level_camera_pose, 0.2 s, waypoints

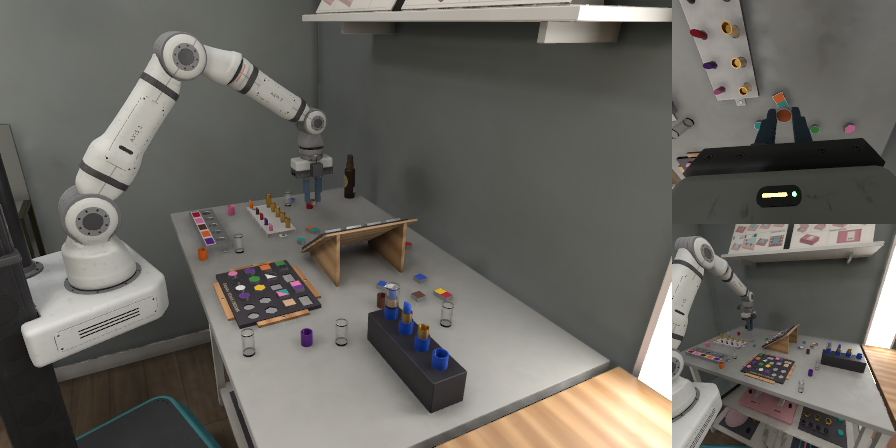R -66 465 1249, 1 100 0, 90 -1 43, 21. Base. Camera 567, 0 40 92, 100 -1 0
R484616562501600500590499543021 B500500500

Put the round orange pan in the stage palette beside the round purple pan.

R477614538500600500591500542019 B500500499
